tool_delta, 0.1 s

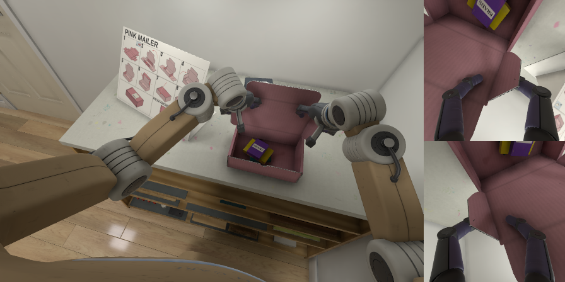R 295 468 424, 10 79 61, -79 -30 53, 45, tips 0 -33 146, 0 29 146. L 98 474 481, 29 79 54, -94 35 -2, 46, tips 0 33 146, 0 -29 146. Base. Head 16 53. Camera 652, 0 80 60, 100 0 0

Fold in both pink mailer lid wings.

R505505498499500504503t500501500i500504501 L517501506501501502501t500499500i500499500 B500500500 E499500
